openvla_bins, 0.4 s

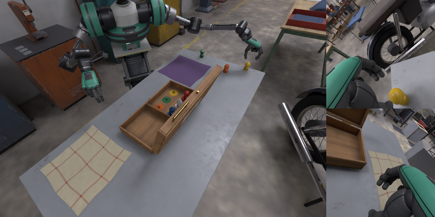R -328 -64 787, 9 72 69, 33 64 -70, 50, tips 15 14 124, 24 80 125, 6 80 125, -10 40 66, -22 39 60. L 615 -358 1044, 14 67 73, -95 -12 30, 51, tips 15 -14 125, 23 -80 126, 6 -80 125, -10 -40 66, -22 -39 60. Base. Camera 681, -5 -66 -75

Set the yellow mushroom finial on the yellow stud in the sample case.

128 128 128 128 128 128 135 128 128 128 128 128 128 128 128 128 128 128 128 128 128 128 130 161 164 128 128 128 135 128 128 128 128 128 128 128 128 128 128 128 128 128 128 128 128 128 128
